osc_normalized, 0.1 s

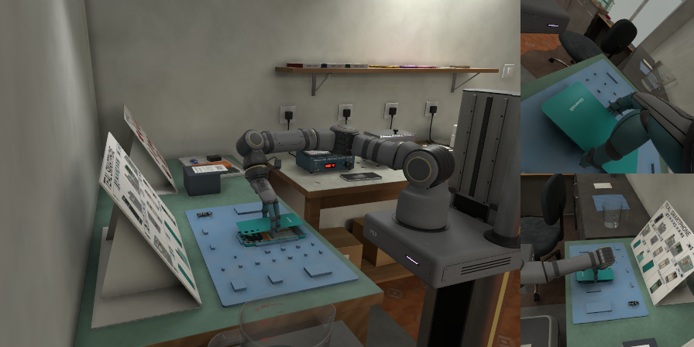R 474 -90 39, -5 0 -100, 1 100 0, 73, tips 14 -3 105, 17 82 105, 3 83 106. Base. Camera 804 749 452, -32 -90 -30, -94 33 1

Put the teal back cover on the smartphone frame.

[0.002, 0.010, -0.001, 0.000, 0.000, 0.000, -0.44, 0.000, 0.000, 0.000, 0.000, 0.000, 0.000, 0.000, 0.000, 0.000, 0.000, 0.000, 0.000]
